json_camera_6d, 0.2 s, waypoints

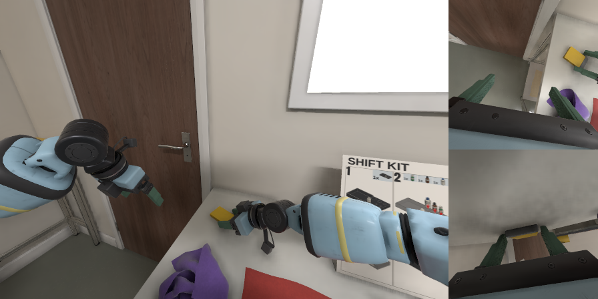R 17 241 528, -61 35 71, -66 26 -70, 68. L -237 134 428, 13 71 69, 95 11 -30, 110. Base. Head 19 20. Camera 423, 0 -94 -34
{"right": {"position": [0.017, 0.241, 0.528], "rotation": [0.432, 0.899, -0.074, -0.662, 0.260, -0.703], "gripper": 0.068}, "left": {"position": [-0.237, 0.134, 0.428], "rotation": [0.288, -0.692, 0.662, 0.949, 0.111, -0.296], "gripper": 0.110}, "base": [0.000, 0.000, 0.000], "head": [0.333, 0.350]}

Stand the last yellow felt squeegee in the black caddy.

{"right": {"position": [0.017, 0.241, 0.528], "rotation": [0.435, 0.897, -0.071, -0.656, 0.262, -0.708], "gripper": 0.044}, "left": {"position": [-0.237, 0.135, 0.428], "rotation": [0.282, -0.687, 0.670, 0.950, 0.105, -0.293], "gripper": 0.110}, "base": [0.000, 0.000, 0.000], "head": [0.333, 0.350]}
